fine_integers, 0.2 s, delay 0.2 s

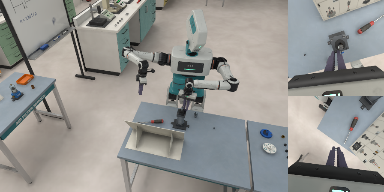R 375 -373 261, 6 -12 -99, 92 40 0, 9. L 398 -1 163, 0 0 -100, -24 -97 0, 10. Base. Camera 1636 -54 1348, -74 -17 -65, -20 98 -3
37473,-37268,26058,16578,25292,-1113,901,39841,-97,16303,-31154,3770,23,1008,0,0,0

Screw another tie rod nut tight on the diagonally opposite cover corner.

37481,-37278,26055,16579,25292,-1112,36,40461,521,16296,-25992,17588,-2,0,0,-3,1
